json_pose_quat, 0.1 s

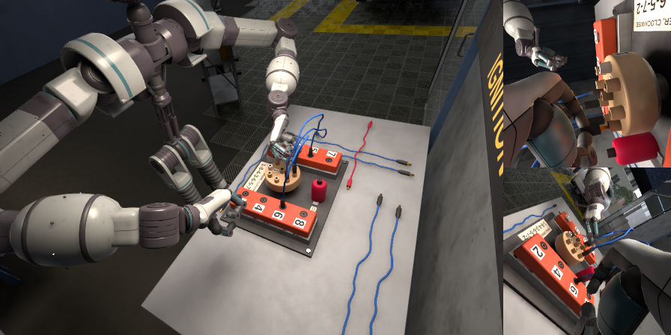R 496 -302 191, 40 22 -89, -3 97 23, 6, tips 24 39 133, 26 77 135, 8 54 93. L 536 34 154, 86 -28 -42, 26 96 -11, 0, tips 24 -44 133, 27 -72 136, 9 -56 78. Base. Camera 799 -596 807, -43 57 -70, 87 48 -14
{"right": {"position": [0.496, -0.302, 0.191], "rotation": [0.203, 0.010, 0.972, 0.117], "gripper": 0.006, "thumb": [0.024, 0.039, 0.133], "index": [0.026, 0.077, 0.135], "middle": [0.008, 0.054, 0.093]}, "left": {"position": [0.536, 0.034, 0.154], "rotation": [0.524, 0.080, 0.840, -0.118], "gripper": 0.000, "thumb": [0.024, -0.044, 0.133], "index": [0.027, -0.072, 0.136], "middle": [0.009, -0.056, 0.078]}, "base": [0.000, 0.000, 0.000]}

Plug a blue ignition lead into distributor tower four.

{"right": {"position": [0.497, -0.302, 0.191], "index": [0.027, 0.077, 0.135]}, "left": {"position": [0.537, 0.034, 0.160], "rotation": [0.524, 0.080, 0.840, -0.117], "thumb": [0.030, -0.074, 0.114], "index": [0.033, -0.044, 0.116]}}
